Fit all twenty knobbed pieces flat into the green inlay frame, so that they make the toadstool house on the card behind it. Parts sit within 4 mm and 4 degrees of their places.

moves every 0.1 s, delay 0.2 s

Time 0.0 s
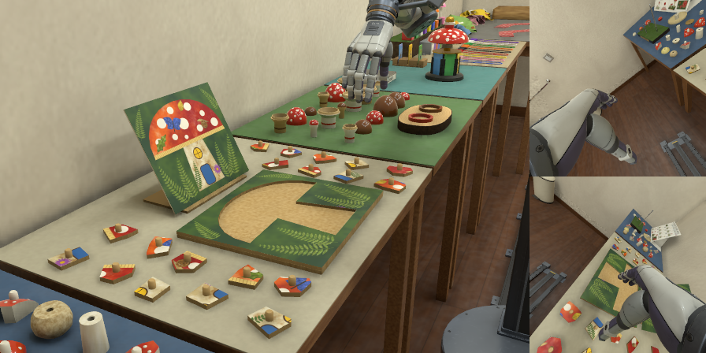C522 R557566528500600500450500413096t515488623i521606624m504606625r487607622l472604602e599539623 L597539410500600500550500587096t515512623i521394624m504394625r487393622l472396602e685526436

hold
B501500498
B503500494
B505500487
B508500479
B511500472
B514501466
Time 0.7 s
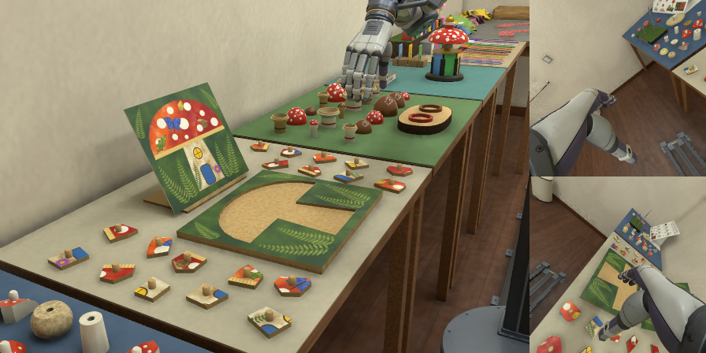C522 R556566529500600500449500414096t515488623i521606624m504606625r487607622l472604602e599539623 L594539411500600500551500586096t515512623i521394624m504394625r487393622l472396602e682526435

B517501460
B520501454
B524503447
B527504441
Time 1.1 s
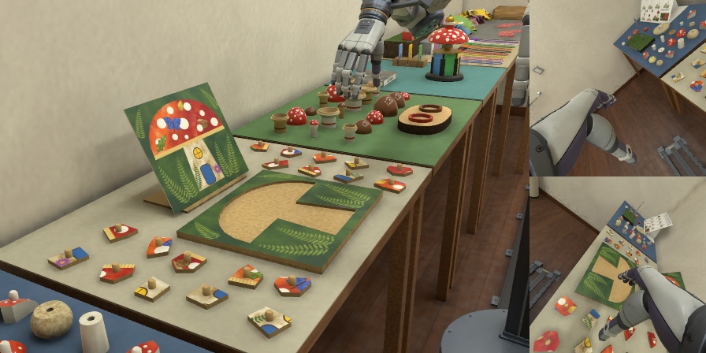C522 R552566535500600500441500419096t515488623i521606624m504606625r487607622l472604602e604539625 L579539414500600500559500581096t515512623i521394624m504394625r487393622l472396602e669526430

B530505437
B532508432
B535510427
B537512424
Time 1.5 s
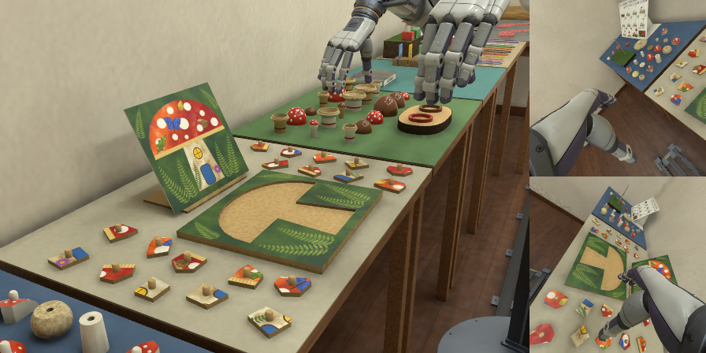C522 R547566547500600500427500432096t515488623i521606624m504606625r487607622l472604602e617539625 L551539423500600500573500568096t515512623i521394624m504394625r487393622l472396602e638526420

B540516420
B541519417
B541522415
B541526412
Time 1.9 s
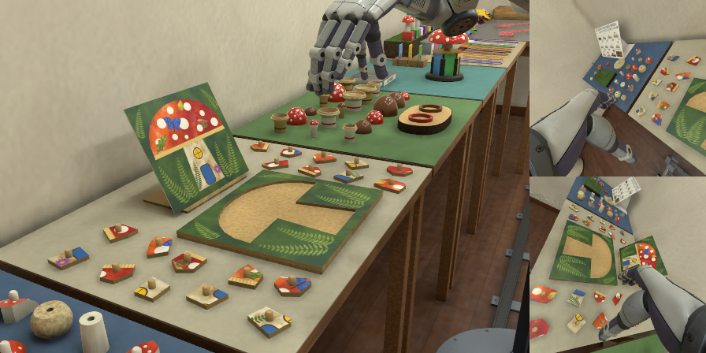C522 R546566557500600500415500447096t515488623i521606624m504606625r487607622l472604602e627539621 L525539435500600500585500553096t515512623i521394624m504394625r487393622l472396602e614526416

B541529412
B540532410
B538535410
B535536411
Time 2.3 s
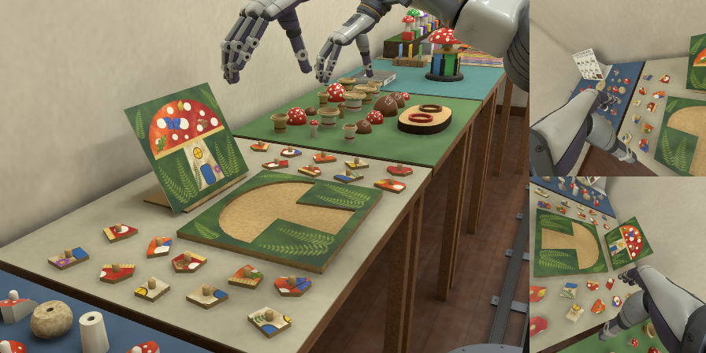C522 R550566568500600500404500473096t515488623i521606624m504606625r487607622l472604602e648539604 L496539456500600500596500527096t515512623i521394624m504394625r487393622l472396602e573526413

B532538412
B528539413
B525539415
B522539418
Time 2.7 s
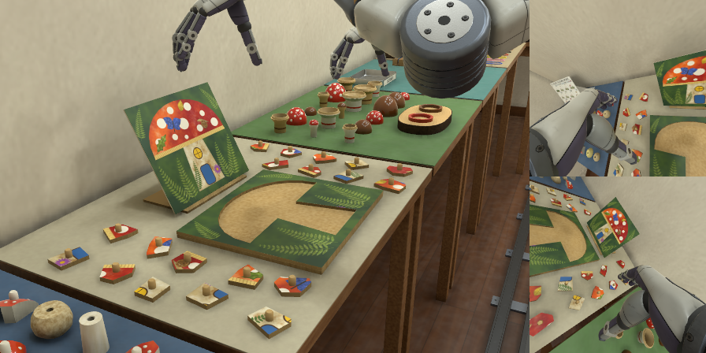C522 R560566572500600500400500498096t515488623i521606624m504606625r487607622l472604602e665539582 L480539477500600500600500502096t515512623i521394624m504394625r487393622l472396602e544526416

B518539420
B515537423
B512534428
B509532431
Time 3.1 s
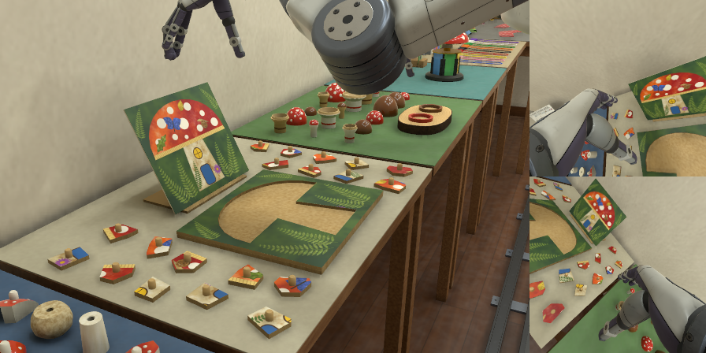C522 R575566572500600500402500521096t515488623i521606624m504606625r487607622l472604602e680539557 L475539498500600500598500479096t515512623i521394624m504394625r487393622l472396602e523526423

B506528438
B505526443
B503523448
B502520453
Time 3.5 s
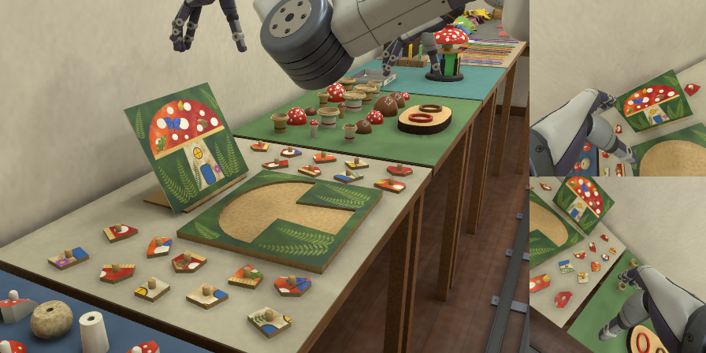C522 R588566569500600500407500538096t515488623i521606624m504606625r487607622l472604602e688539540 L477539514500600500593500462096t515512623i521394624m504394625r487393622l472396602e514526430

B501517459
B500514467
B500511474
B500507480
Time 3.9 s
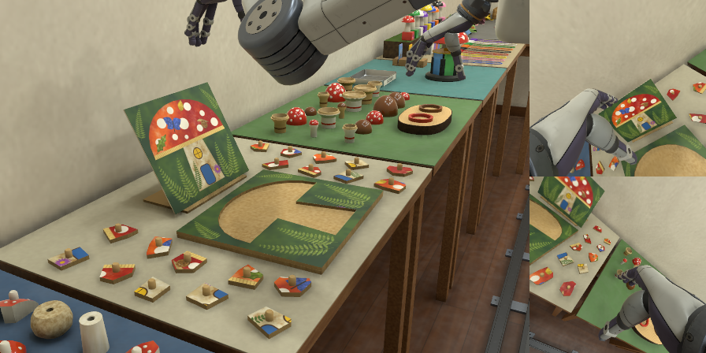C522 R601566564500600500414500551096t515488623i521606624m504606625r487607622l472604602e696539519 L483539526500600500586500449096t515512623i521394624m504394625r487393622l472396602e506526439

B500503487
B500501493
hold
hold
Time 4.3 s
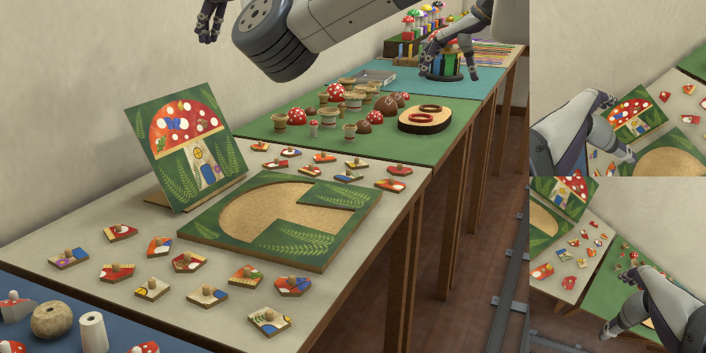C522 R606566563500600500417500556096t515488623i521606624m504606625r487607622l472604602e698539514 L486539531500600500583500444096t515512623i521394624m504394625r487393622l472396602e505526442

hold
hold
R500504500e500504500 L500504500e500504500
R500511500e500511500 L500511500e500511500
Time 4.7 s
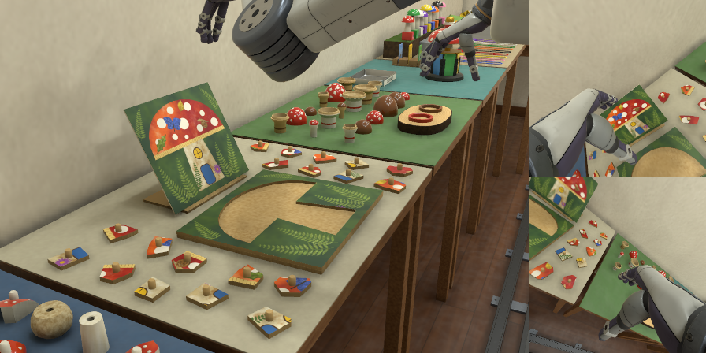C522 R606566563500600500417500556096t515488623i521606624m504606625r487607622l472604602e698539515 L486539531500600500583500444096t515512623i521394624m504394625r487393622l472396602e505526442

R500520500e500519499 L500520500e500519500
R500525500e500522498 L500525500e501524499
R500528500e500523497 L500528500e501525499
R500524500e500522499 L500525500e500523500
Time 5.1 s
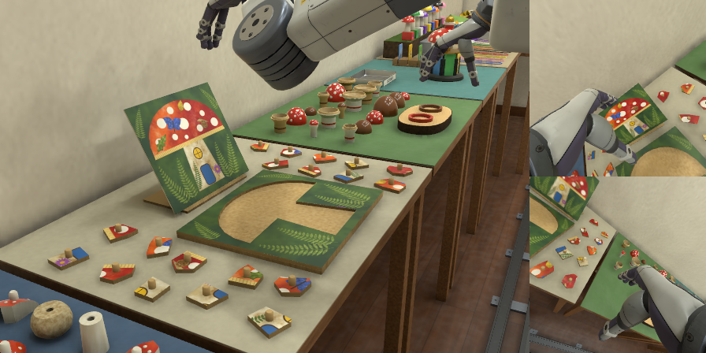C522 R606572563500600500417500556096t515488623i521606624m504606625r487607622l472604602e698545514 L486544531500600500583500444096t515512623i521394624m504394625r487393622l472396602e506533442

R500522500e500523500 L500523500e500522500
R500517500e500521503 L500517500e499519502
R500510500e500515503 L500509500e499513502
hold
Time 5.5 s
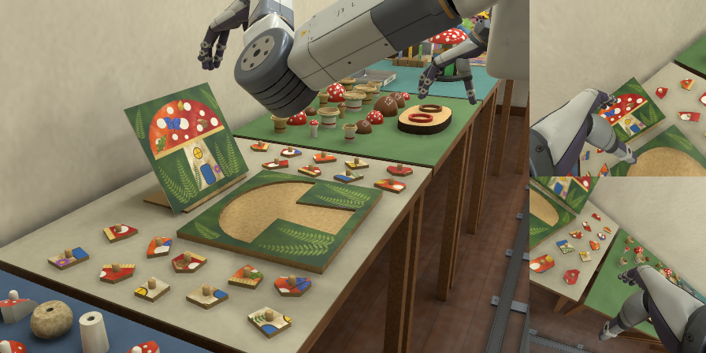C522 R606582563500600500417500556096t515488623i521606624m504606625r487607622l472604602e698554514 L486554531500600500583500444096t515512623i521394624m504394625r487393622l472396602e505542442

hold
hold
hold
hold
